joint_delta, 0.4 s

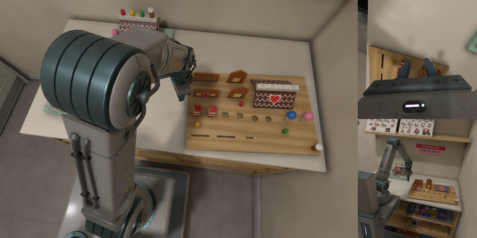R joints 13 25 -1 116 1 39 -132, 491 -104 131, 0 1 -100, 89 45 1, 38. Torso joints 524. Base. Camera 144 -149 797, 34 5 -94, 13 -99 0

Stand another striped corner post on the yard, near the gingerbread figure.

R597523461467526511502500 B500500500
